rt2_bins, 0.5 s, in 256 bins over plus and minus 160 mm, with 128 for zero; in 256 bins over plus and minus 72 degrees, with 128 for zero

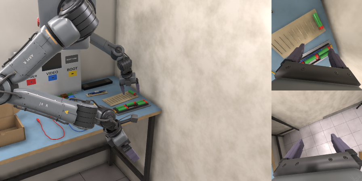R 218 -316 203, 53 11 -84, 16 -99 -3, 94. L 393 400 81, 28 18 -94, 94 -27 22, 82. Base. Camera -37 -1276 969, 24 86 -45, 97 -24 6

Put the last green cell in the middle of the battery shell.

0 128 128 128 128 128 128 0 137 187 116 151 141 57 33 128 128 128
